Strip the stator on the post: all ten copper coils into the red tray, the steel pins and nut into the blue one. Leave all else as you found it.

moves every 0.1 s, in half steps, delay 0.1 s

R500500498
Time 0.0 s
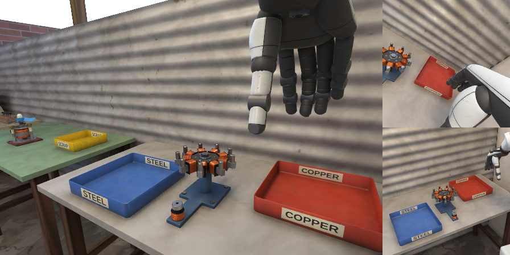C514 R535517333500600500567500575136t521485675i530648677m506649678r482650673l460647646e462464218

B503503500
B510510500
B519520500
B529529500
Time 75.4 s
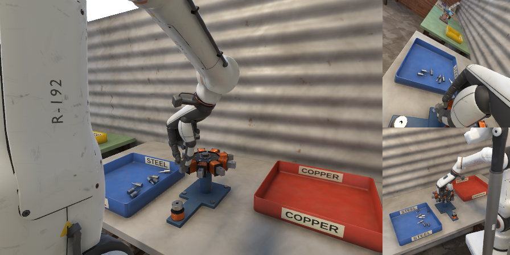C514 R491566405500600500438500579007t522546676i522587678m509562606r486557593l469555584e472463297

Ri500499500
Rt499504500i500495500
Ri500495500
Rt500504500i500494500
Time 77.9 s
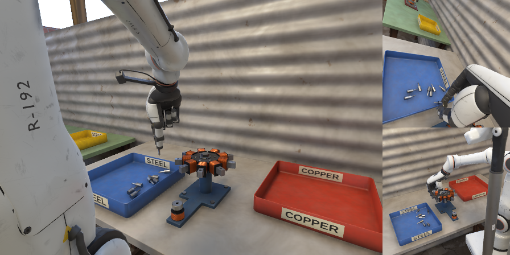C514 R470554412500600499476501597000t521551676i523581678m509563589r486560580l469559572e466463283

R444530520504528501500
R449532518504526501500
R451532517502524500500
R451530517502524500500
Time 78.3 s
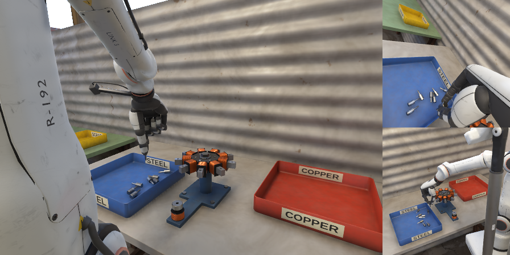C514 R458560417500600500497500600000t521551676i523581678m509563589r486560580l469559572e467463286

R451532517502526500500
R451536519502528500500
R451540519502528500500
R453554517502532500500
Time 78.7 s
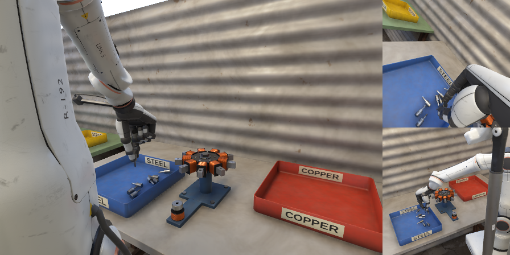C514 R447568421500600500516500599000t521551676i523581678m509563589r486560580l469559572e466463294

R457568516502536500500
R470578512502536502500
R483578505502532502500
R496566499502520500500
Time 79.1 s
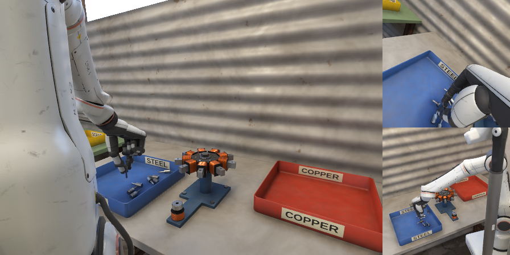C514 R438582425500600500540500592000t521551676i523581678m509563589r486560580l469559572e460465308

R500548498
R500522498500502500500
hold
hold
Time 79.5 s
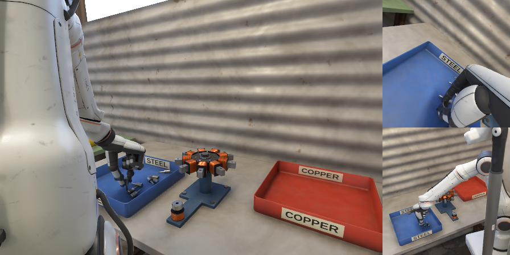C514 R437593425500600500548500588000t521551676i523582678m509563589r486560580l469559572e456467315

hold
Rt501514496i502486495
Rt499500500i500499500
Rt500499500i500501500
Rt500499500i500501500
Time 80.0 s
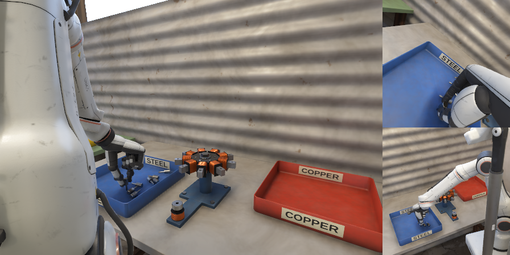C514 R437593425500600500548500588002t521549676i522583679m509563589r486560580l469559572e456467315

Rt501499500i500502500
R502500498t501498500i500502500
Ri499502499
Rm500500501r500500501l500500501
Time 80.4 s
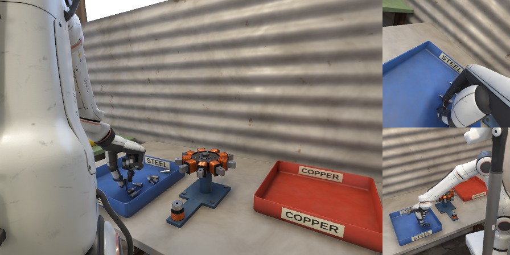C514 R437593425500600500548500588006t521547676i522585678m509563589r486560580l469559572e456468315

Ri500502500m500497505r500497504l500499502
Rm500499510r500497508l501497507
R500488498m500499507r500499506l501498504
R500468498r500500504l501498507
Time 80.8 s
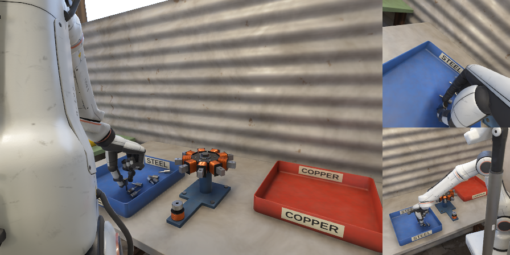C514 R437593425500600500548500588006t522547676i522587678m509561597r486557586l469557577e456468315

R505440497m499500503r500500503l501499506
R512416498r500500503
R527404496m500500503r500500503
R548408493m500500503r500500503l500500501
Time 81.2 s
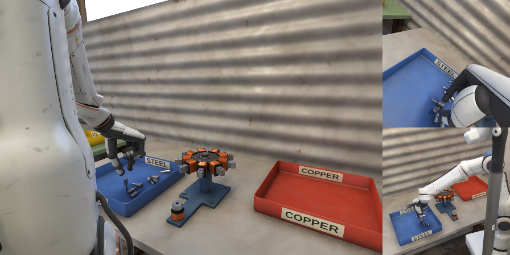C514 R439579425500600501548499588006t522547676i523587678m509561601r486558590l470555584e459465309

R564416492m500500503r500500503
R570420493m500501503
R562434493m500501503
R550450493
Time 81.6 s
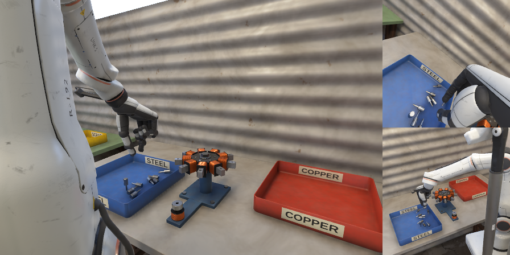C514 R452561424499600501548500588006t522547676i523587678m509561604r486558594l470555584e465463298

R531470495
hold
R502498498
hold
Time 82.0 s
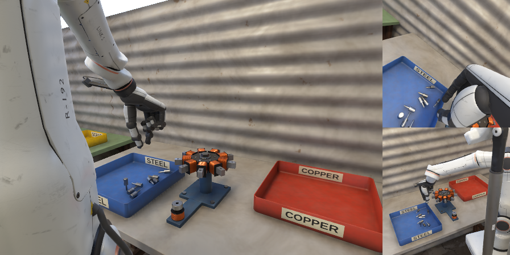C514 R457556423500600500548500588006t522547676i522587678m509562606r486558594l470555584e466463293

hold
Rt500498501i499503501m500500501
Rt499485503i500518503m499501513
Rt499464504i501537503m498513544
Rt500452500i505546500m497551565
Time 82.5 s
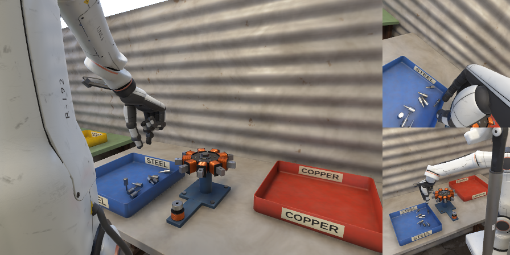C514 R457556423500600500548500588015t521542678i522594680m509562610r486558594l470555584e466463294

Rt501456495i507537496m499579551
Ri509522495m502559523
Ri507511497m503535502
Ri504508498m502514499
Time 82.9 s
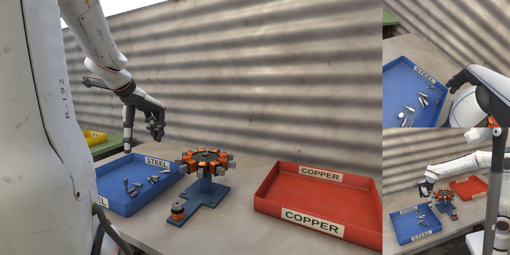C514 R457556423500600500548500588129t521488676i530641679m507635679r486558594l470555584e466463294

hold
hold
Rm500501500
R504498499t500508502i500495501m500498500
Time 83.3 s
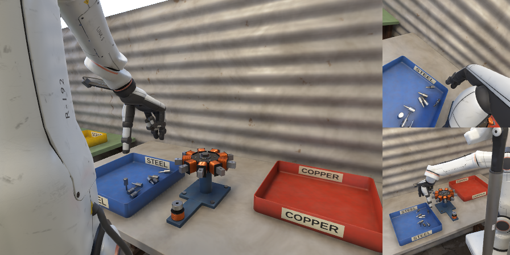C514 R457556423500600500548500588136t521485675i534649677m509649678r486558594l470555584e466463294

R520498501t500513502i500489501m500492500
R538500502t500516501i500486501m500488500
R550500502500510500500t500511500i500489500m500488500
R556500503500520498500t500509500i500489500m500488500
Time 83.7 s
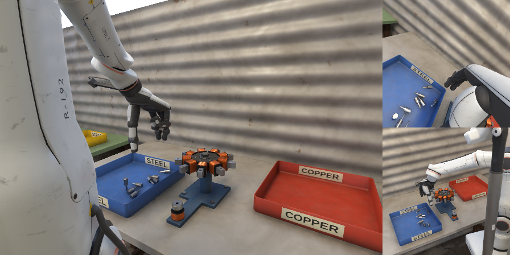C514 R463556424500600500549500587114t522500677i534635678m509638678r486558594l470555584e466463294

R556500505503528494500t500511500i500489500m500488500
R558502505503532494500t500511500i500489500m500488500
R556500503501532494500t500510500i500489500m500488500
R556500503501530494500t500509500i500489500m500488500
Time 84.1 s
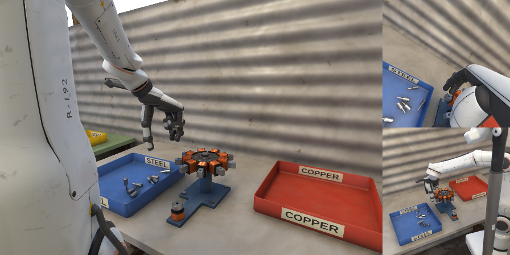C514 R475557425502600501566498575086t522513677i533620678m509622678r486558594l470555584e466463297

R558500503503532494500t500508500i500489500m500488500
R558502503503532494500t500509500i500488500m500488500
R556500505503530492500t500509500i500487500m500488500
R556502505503530492500t500510500i500488500m500488500
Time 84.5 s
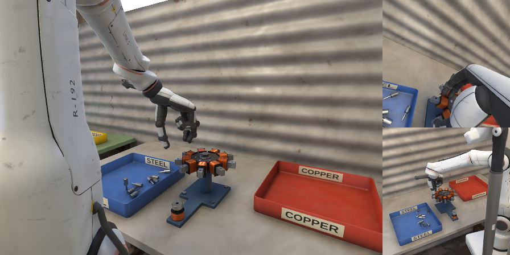C514 R489557427506600502583494555056t522526677i533602678m509604678r486558594l470555584e466464304

R556500503503532494500t500510500i500494500m500495500
R556502503503532494500t500509500i500496500m500495500
R556500505503530494500t500509498i500494499m500494499r500500499l501500499
R556502505503530494500t500501500i500499500m500498500r500499500l501500500
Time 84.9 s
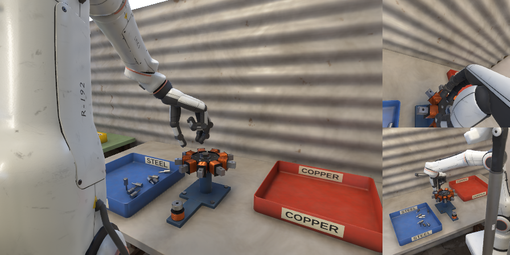C514 R500558428509600502592490537038t522537677i533595678m509596678r486558594l470555584e467465309

R556502503505532495500t499500500i500501500m500499500
R554506502505530495500m500501500r500500501l500500501
R546514503503520494500
R538522502
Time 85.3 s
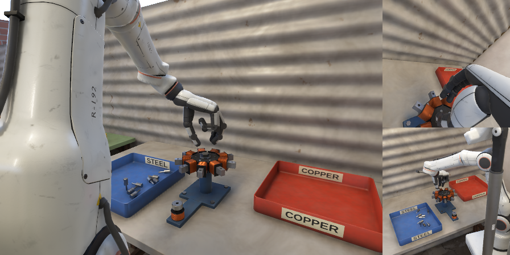C514 R512559429513599502598487516035t521538677i534594678m509595678r486557594l470555585e468468317

R522526499
R506526499
R497518510
R496506526
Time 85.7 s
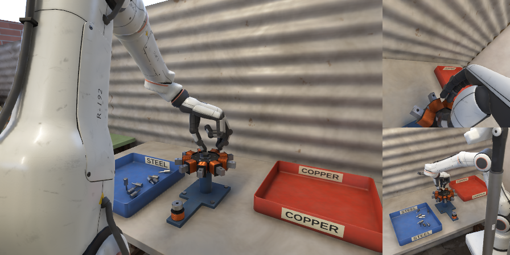C514 R515565430514599502598486514035t520539676i534594678m509595678r486557594l470555585e469469321

R496502538t501499500
R494498540
R490490525t501499500
R485480506t501500500
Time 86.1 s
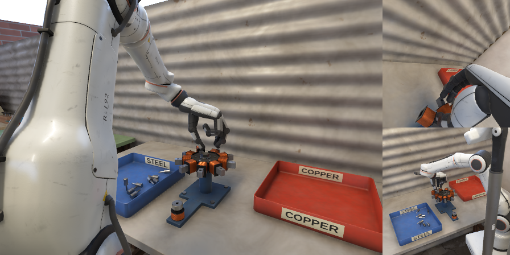C514 R514565438514599502598486514035t521538676i534594678m509595678r486557594l470555585e469472328

R474482500
R463488504
R468504513
R481516521
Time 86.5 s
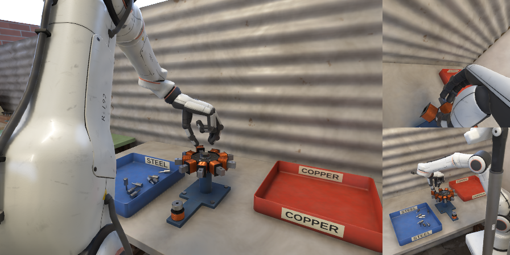C514 R507563440514599502598486514035t522538676i534594678m509595678r486557594l470555585e467473330

R493524517
R499522508
R500516500
R501512496
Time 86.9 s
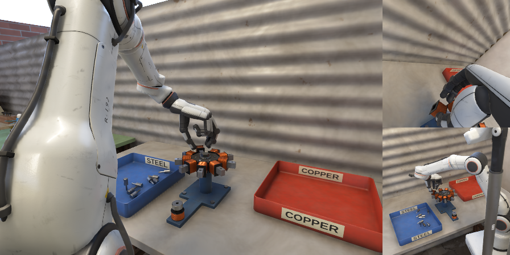C514 R506567443514599502598486514035t522538676i534594678m509595678r486557594l470555585e467475333

R501506496
hold
hold
R498498498t500502500i500497500m500498500
R498498500t500504500i500495500m500495500
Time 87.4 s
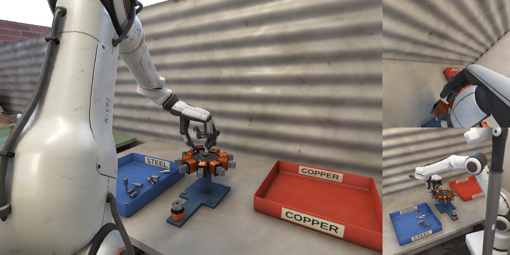C514 R506569443514599502598486514035t522538676i534594678m509595678r486557594l470555585e467475334

R498498500t500504500i500494500
Rt500504500i500494500m500495500
Rt500499500i500499500m500495500
Rt500502499i500498499m500500499
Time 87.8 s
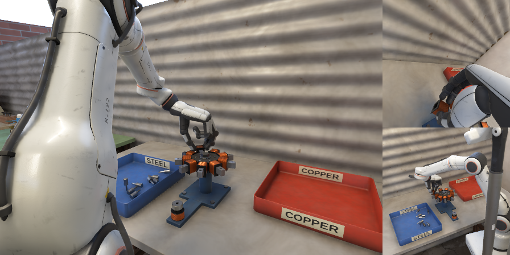C514 R506569443514599502598486514027t522540677i534589679m509589678r486557594l470555585e467475334

Rt500508498i499496498m500499498r500500498l500500498
R500500500t501513497i499494498m500497498r500500496l501500496
R498498512t501513497i499494499m500495499r500500496l501501496
R496496526r500500496l501501496
